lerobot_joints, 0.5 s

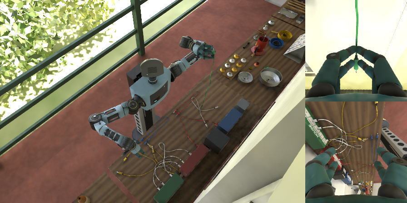R joints 76 113 -59 121 119 -96 -156, 299 -409 1137, 4 27 -96, -98 18 0, 88, tips 19 -52 131, 19 52 131, -19 52 132, -19 -52 132. L joints 132 68 -47 127 68 -92 -39, 337 261 1584, 99 0 15, 0 100 0, 0, tips 18 5 131, 19 -5 132, -19 -10 131, -19 11 131. Torso joints 758. Base. Camera 777 -664 2594, -40 35 -85, 72 70 -5
{"right_j1.pos": 75.7, "right_j2.pos": 112.9, "right_j3.pos": -59.4, "right_j4.pos": 121.2, "right_j5.pos": 118.6, "right_j6.pos": -95.9, "right_j7.pos": -156.3, "right_grip.pos": 79, "right_thumb_x.pos": 18.5, "right_thumb_y.pos": -51.9, "right_thumb_z.pos": 131.1, "right_index_x.pos": 18.6, "right_index_y.pos": 52.1, "right_index_z.pos": 131.2, "right_middle_x.pos": -18.6, "right_middle_y.pos": 52.2, "right_middle_z.pos": 131.6, "right_ring_x.pos": -18.6, "right_ring_y.pos": -52.3, "right_ring_z.pos": 131.6, "left_j1.pos": 131.7, "left_j2.pos": 68.0, "left_j3.pos": -47.1, "left_j4.pos": 127.1, "left_j5.pos": 68.4, "left_j6.pos": -91.8, "left_j7.pos": -39.0, "left_grip.pos": 0, "left_thumb_x.pos": 18.1, "left_thumb_y.pos": 4.7, "left_thumb_z.pos": 131.0, "left_index_x.pos": 18.6, "left_index_y.pos": -4.9, "left_index_z.pos": 132.2, "left_middle_x.pos": -18.6, "left_middle_y.pos": -10.0, "left_middle_z.pos": 130.6, "left_ring_x.pos": -18.6, "left_ring_y.pos": 10.9, "left_ring_z.pos": 131.1, "t1.pos": 757.9, "forward.pos": 0.0, "left.pos": 0.0, "turn_left.pos": 0.0}

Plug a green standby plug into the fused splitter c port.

{"right_j1.pos": 75.8, "right_j2.pos": 113.6, "right_j3.pos": -59.8, "right_j4.pos": 120.9, "right_j5.pos": 118.7, "right_j6.pos": -95.7, "right_j7.pos": -157.3, "right_grip.pos": 79, "right_thumb_x.pos": 18.7, "right_thumb_y.pos": -52.1, "right_thumb_z.pos": 131.0, "right_index_x.pos": 18.6, "right_index_y.pos": 52.6, "right_index_z.pos": 131.0, "right_middle_x.pos": -18.6, "right_middle_y.pos": 52.7, "right_middle_z.pos": 130.9, "right_ring_x.pos": -18.6, "right_ring_y.pos": -52.3, "right_ring_z.pos": 131.6, "left_j1.pos": 132.3, "left_j2.pos": 67.0, "left_j3.pos": -47.2, "left_j4.pos": 127.1, "left_j5.pos": 68.2, "left_j6.pos": -92.6, "left_j7.pos": -38.6, "left_grip.pos": 0, "left_thumb_x.pos": 18.2, "left_thumb_y.pos": -13.9, "left_thumb_z.pos": 121.2, "left_index_x.pos": 18.6, "left_index_y.pos": 24.9, "left_index_z.pos": 113.3, "left_middle_x.pos": -18.6, "left_middle_y.pos": 15.4, "left_middle_z.pos": 116.0, "left_ring_x.pos": -18.6, "left_ring_y.pos": -15.9, "left_ring_z.pos": 115.6, "t1.pos": 757.9, "forward.pos": -15.2, "left.pos": -56.6, "turn_left.pos": 0.0}
